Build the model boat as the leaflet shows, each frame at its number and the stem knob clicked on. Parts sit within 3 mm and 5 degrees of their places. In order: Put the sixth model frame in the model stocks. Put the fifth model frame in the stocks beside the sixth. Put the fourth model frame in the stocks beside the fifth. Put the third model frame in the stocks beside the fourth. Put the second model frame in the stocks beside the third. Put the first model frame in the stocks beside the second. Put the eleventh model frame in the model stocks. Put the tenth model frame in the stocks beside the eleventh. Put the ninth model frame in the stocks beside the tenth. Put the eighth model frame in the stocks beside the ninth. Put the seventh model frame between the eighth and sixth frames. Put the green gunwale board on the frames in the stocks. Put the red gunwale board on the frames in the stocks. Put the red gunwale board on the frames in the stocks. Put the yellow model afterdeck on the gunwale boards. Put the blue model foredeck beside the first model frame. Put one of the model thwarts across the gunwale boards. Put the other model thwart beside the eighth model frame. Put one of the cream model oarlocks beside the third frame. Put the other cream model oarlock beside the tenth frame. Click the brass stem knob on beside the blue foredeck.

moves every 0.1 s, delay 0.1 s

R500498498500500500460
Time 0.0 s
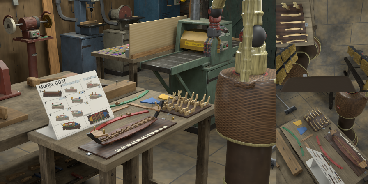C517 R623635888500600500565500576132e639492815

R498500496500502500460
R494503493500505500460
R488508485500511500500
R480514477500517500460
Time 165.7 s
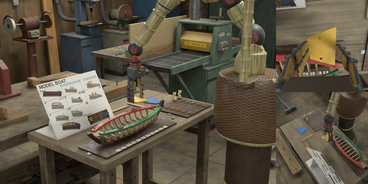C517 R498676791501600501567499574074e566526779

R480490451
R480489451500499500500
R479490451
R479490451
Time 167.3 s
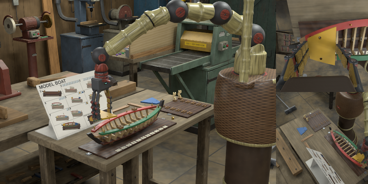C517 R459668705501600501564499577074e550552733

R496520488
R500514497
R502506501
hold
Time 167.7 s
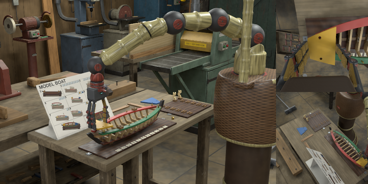C517 R456677698500600500564500577074e548563729

hold
hold
hold
hold
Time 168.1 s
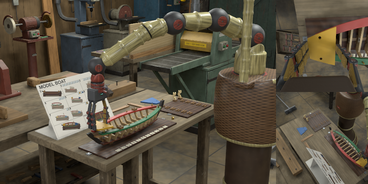C517 R456677698500600500564500577074e548563729

R503498502
R505497503
hold
hold
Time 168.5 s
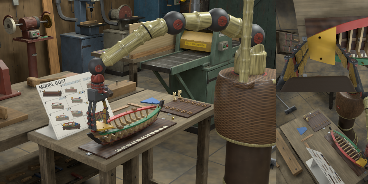C517 R457677699500600500564500577074e548562729

hold
hold
R502498500
R502500500
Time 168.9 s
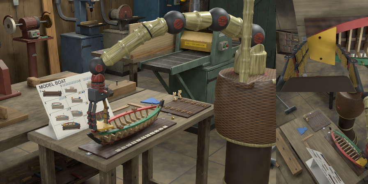C517 R457677699500600500564500577074e548562729

R503502500
R503502500
R502502500
R502503500
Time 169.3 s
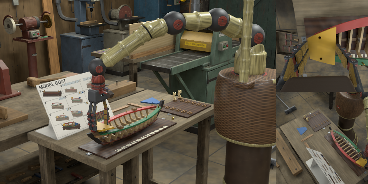C517 R457679699500600500564500577074e548563729

R502503501
R502502501
R502502501
R503502500
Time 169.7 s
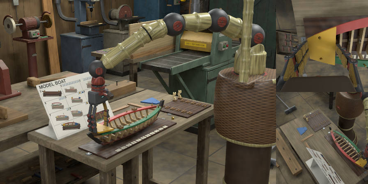C517 R457681699500600500564500577074e547565729

R503501500
hold
R502498500
hold
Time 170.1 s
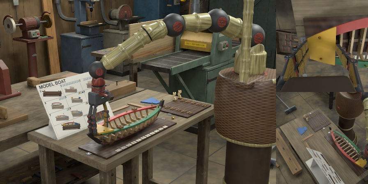C517 R457682699500600500564500577074e547565729

hold
hold
R503498501500500501510
R503498501500500501509
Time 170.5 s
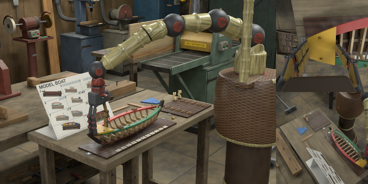C517 R457682699500600500564500577074e547565729

hold
hold
R501497500
hold
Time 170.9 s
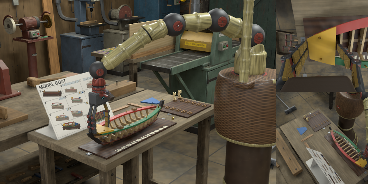C517 R457682699500600500564500577083e548565729

R502495500
R502490500
R502483501500500500531
R502476502
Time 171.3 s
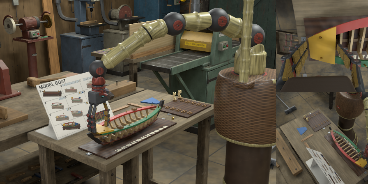C517 R457680699499600500564501577083e548564729

R504473507500501500500
R509477518500504500500
R514483531500508500500
R518490542500511499500
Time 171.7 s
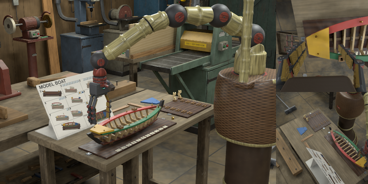C517 R459671704499600500567501574095e550555732

R520494549500513499500
R521499552500514500500
R521500552501514500500
R522502551501513499500
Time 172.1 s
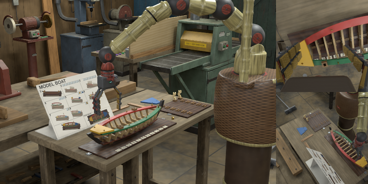C517 R467669725499600499580501560114e553542742

R522503551501513499500
R521504551500513500500
R521504551500513500500
R521504552501514500500
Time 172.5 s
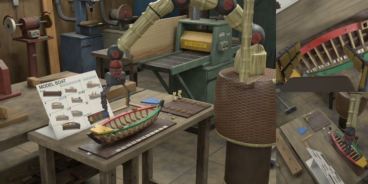C517 R475672747499600499590501543114e557535754

R521505552501514500500
R521505551501513500500
R521505551501513500500
R521505551500513499500
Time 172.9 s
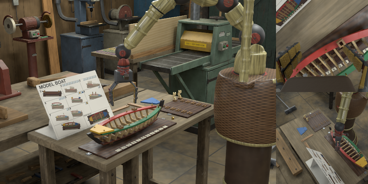C517 R484675770499600500597501524114e560531765

R521505551500513500500
R522505551501513500500
R521505551501513500500
R520504551501513500500
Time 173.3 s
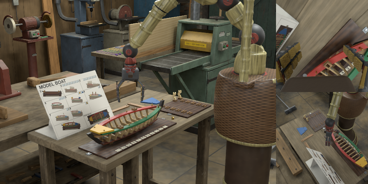C517 R493678792499600500600501504114e563530778

R520505551501514500500
R521505551501514500500
R521506551500513499500
R521506551500513500500
